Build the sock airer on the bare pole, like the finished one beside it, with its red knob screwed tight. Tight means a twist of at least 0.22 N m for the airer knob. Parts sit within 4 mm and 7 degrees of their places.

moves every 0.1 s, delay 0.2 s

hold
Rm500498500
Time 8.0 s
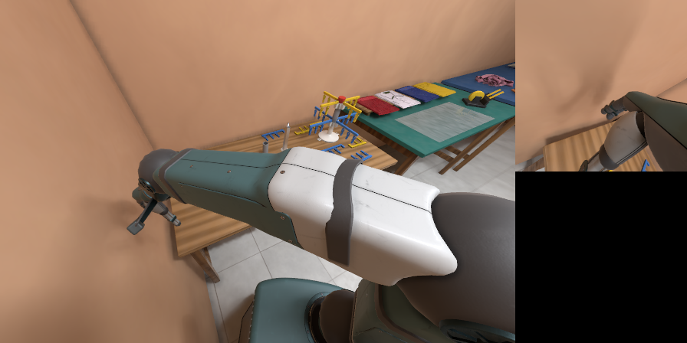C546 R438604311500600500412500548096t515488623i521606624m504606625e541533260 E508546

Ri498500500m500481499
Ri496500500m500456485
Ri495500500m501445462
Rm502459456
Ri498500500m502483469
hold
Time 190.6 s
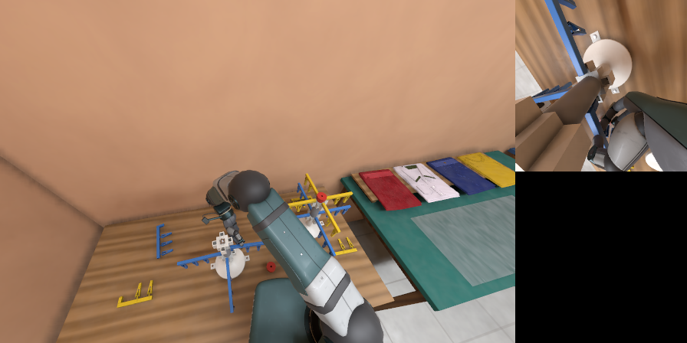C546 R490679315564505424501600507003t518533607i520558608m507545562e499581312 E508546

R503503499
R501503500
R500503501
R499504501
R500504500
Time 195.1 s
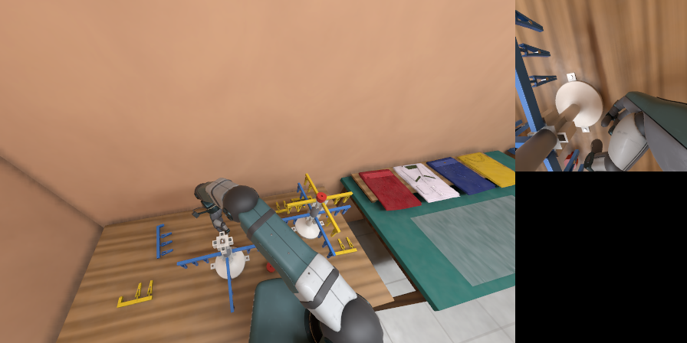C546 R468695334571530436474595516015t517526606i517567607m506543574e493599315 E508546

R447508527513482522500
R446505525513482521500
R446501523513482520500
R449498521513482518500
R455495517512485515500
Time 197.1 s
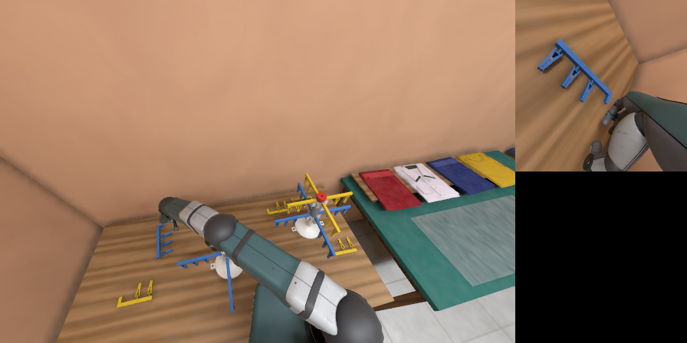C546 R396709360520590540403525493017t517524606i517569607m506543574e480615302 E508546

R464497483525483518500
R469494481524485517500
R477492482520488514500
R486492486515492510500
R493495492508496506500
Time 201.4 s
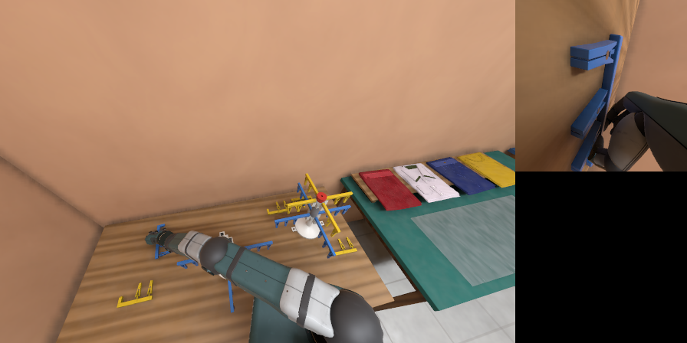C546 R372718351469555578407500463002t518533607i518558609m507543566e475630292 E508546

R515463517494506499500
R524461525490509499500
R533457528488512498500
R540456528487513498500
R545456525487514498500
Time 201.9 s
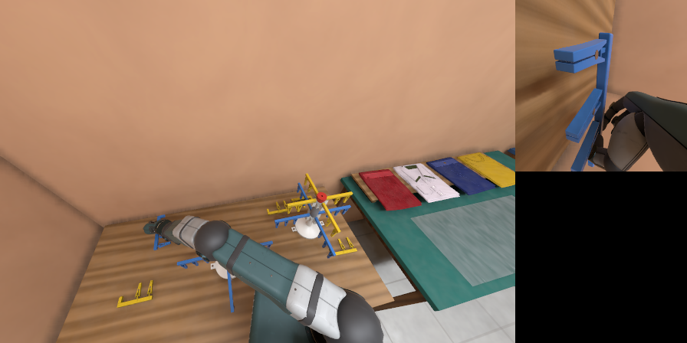C546 R378701357476561575404498471003t518533607i520557608m507544563e476609296 E508546

R549457522487514498500
R552459518487514498500
R553461513487514499500
R555462509487515499500
R557464505488515499500
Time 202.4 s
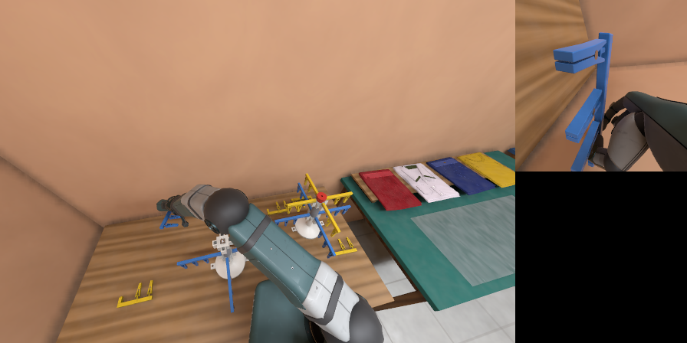C546 R402679368494578562400497495003t518533607i520557608m507544563e489580300 E508546

R559466500488514499500
R560468496488514499500
R560471493488515499500
R560473489489515499500
R560476485489515499500
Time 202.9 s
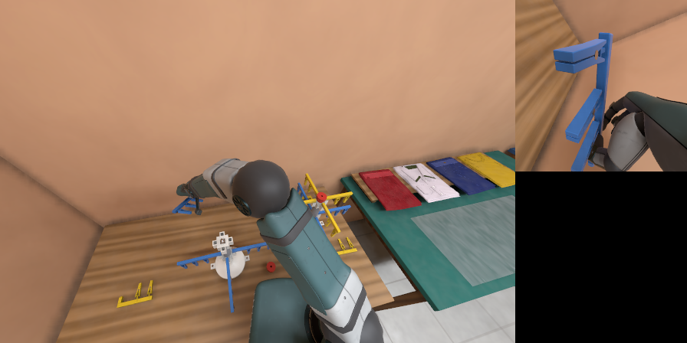C546 R433661368509589544402499521003t518533607i520557608m507544563e507556296 E508546

R560478481489516500500
R561482481488518500500
R561486482486521500500
R558491488483526501500
R553495494482530501500
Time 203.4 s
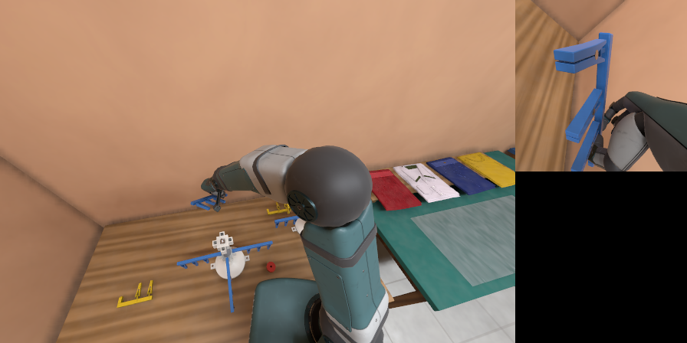C546 R464649358517596521412505548003t518533607i520557608m507544563e527541284 E508546

R547498502482531502500
R541499507483532502500
R538499510484532502500
R536499511484533501500
R536498510485533501500
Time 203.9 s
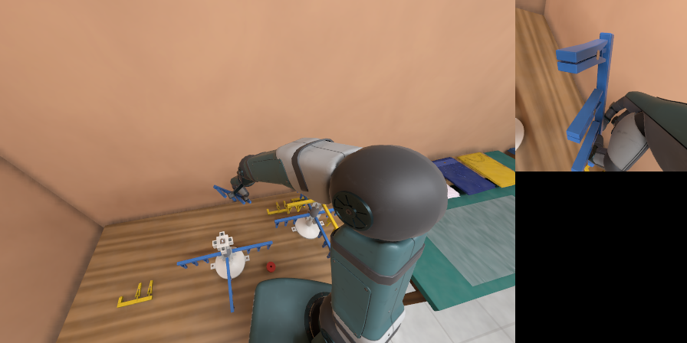C546 R490646354514597482447523582003t518533607i520557608m507544563e537537279 E508546

R536498508486533501500
R536497507487533500500
R536496506487533499500
R536496505487533499500
R537496504487532498500t503514493m500501500
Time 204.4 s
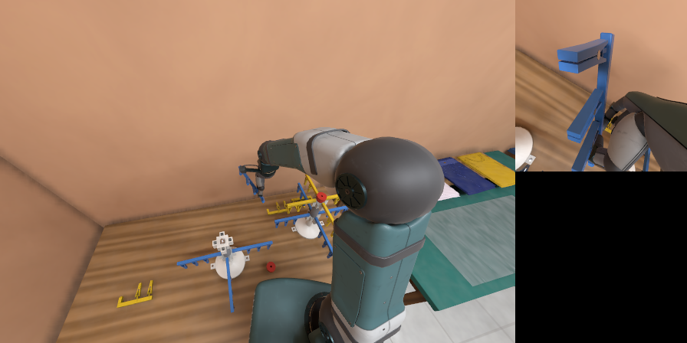C546 R507645357492588454501546589003t518533607i520557608m507544563e540538284 E508546

R540496502487532498500
R542496500486532497500
R546497496485532496500
R549498492484532496500
R552498488483531496500
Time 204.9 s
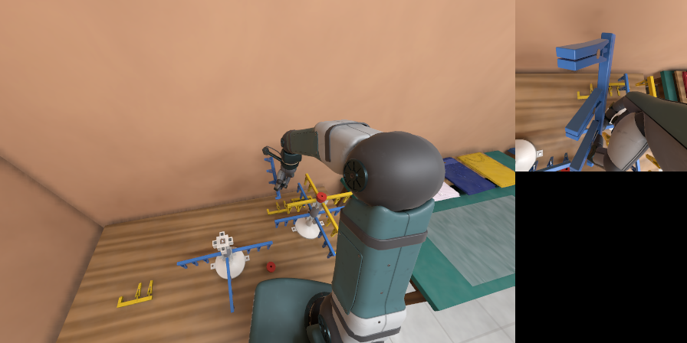C546 R527642358463577447550564558003t519533607i520557608m507545563e546540289 E508546

R554499485482530497500
R557500485484530497500
R560503487486529498500
R561508492492526498500
R561513498497523498500
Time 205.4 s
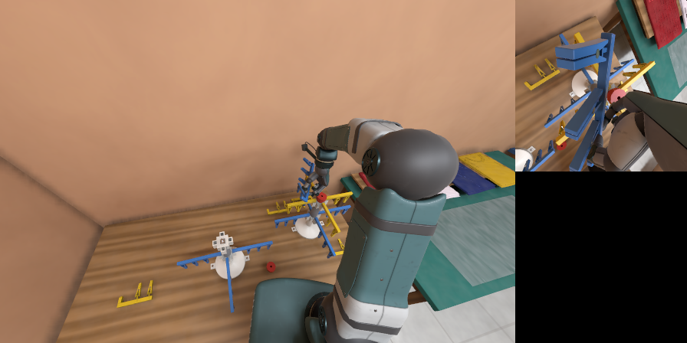C546 R556641352439565455572569500003t519533607i520557608m507545563e557542295 E508546

R561517502502519497500
R560519503506516497500
R560520501508515496500
R560520498508514495500
R560519494507514495500
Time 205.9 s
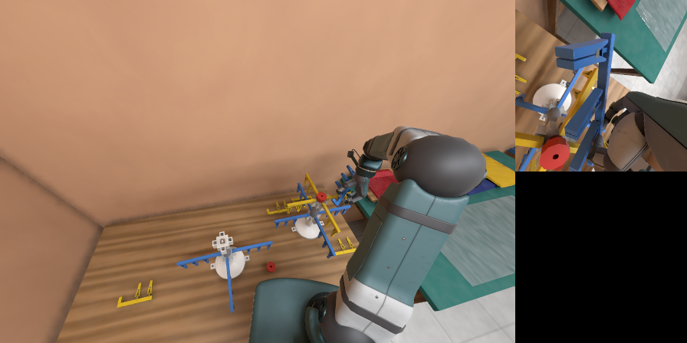C546 R590648350427565481567567468003t519533607i520557608m507545563e573548298 E508546

R559519490507514495500
R556522483506513495500
R550526475505510496500
R535532465504506498500
R517538457502502501500
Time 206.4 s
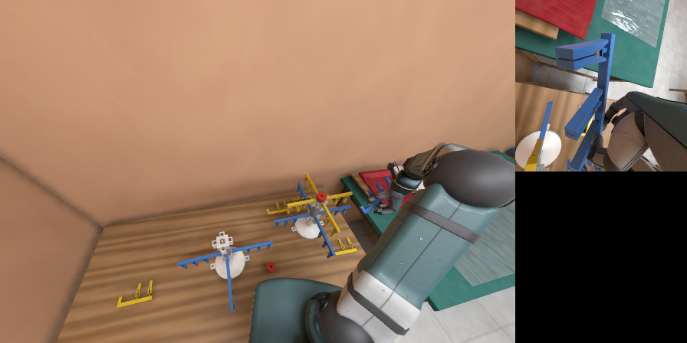C546 R623659346430571508563566458003t519533607i520557608m507545563e589553296 E508546

R498540454500498504500
R483540453499495506500
R474537454499494507500
R469533454500493508500
R465530455500493509500
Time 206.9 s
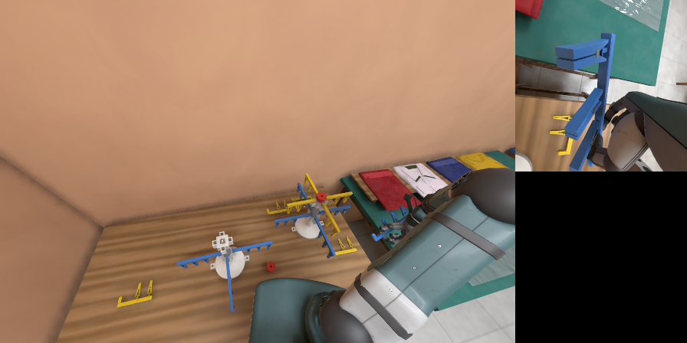C546 R630678323427568511558570458003t519533607i520557608m507545563e599557290 E508546

R465525459500494508500
R477515475500497505500
R491505492
hold
hold
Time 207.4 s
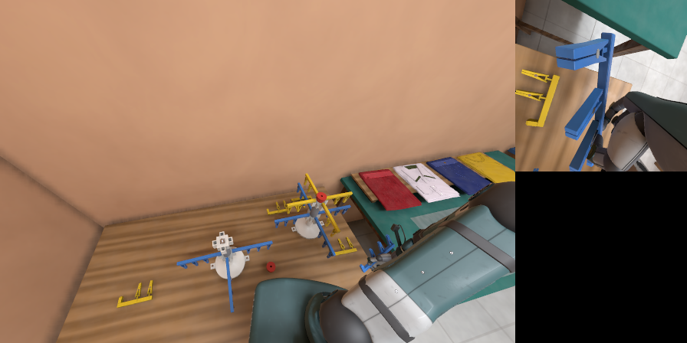C546 R614692300418557504552577464003t519533607i520557608m507545563e605560286 E508546

hold
hold
R500500501
hold
hold
